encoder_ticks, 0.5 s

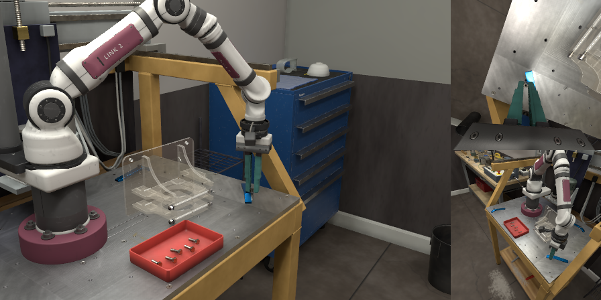R joints 26 48 91 -12 48 -59, 405 -198 36, 0 0 -100, -35 94 0, 9. Camera -449 -737 483, 76 56 -33, 59 -81 1
2345,2594,3078,1909,2596,1372,9

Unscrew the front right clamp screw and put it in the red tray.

2345,2590,3081,1908,2600,646,0
